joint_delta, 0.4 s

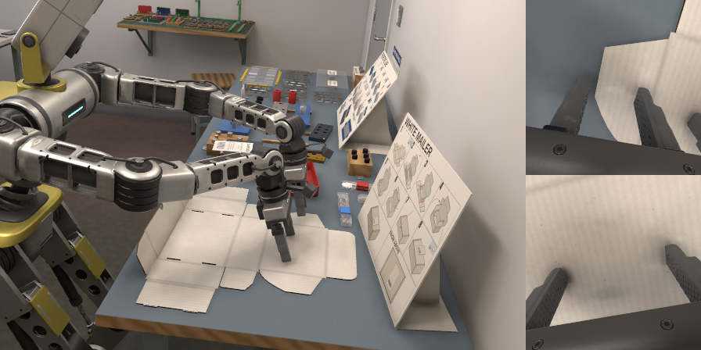R joints 83 9 -85 55 69 -76 47, 626 -59 17, 31 0 -95, 0 -100 0, 100. L joints 85 12 -85 45 81 -74 33, 647 104 27, 24 -10 -96, -1 -99 10, 45. Torso joints 356. Base. Camera 654 -1107 677, -8 90 -43, 99 12 7

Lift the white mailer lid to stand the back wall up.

R485486498472494516494501 L490470502454497511483499 B500500500
